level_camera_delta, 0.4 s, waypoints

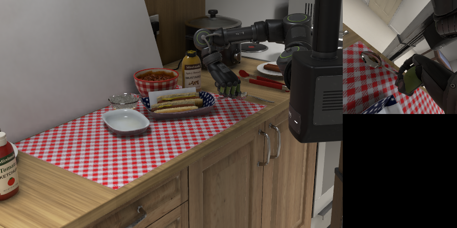R 174 647 1779, -5 100 3, 71 6 -70, 0, tips 18 40 96, 23 55 95, 7 50 61, -12 48 56, -26 46 51. Camera 712, -1 36 93, 100 2 0

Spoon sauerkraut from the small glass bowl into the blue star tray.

R444432499509512522500t504518487i503485488m500500500r500500500l500500500
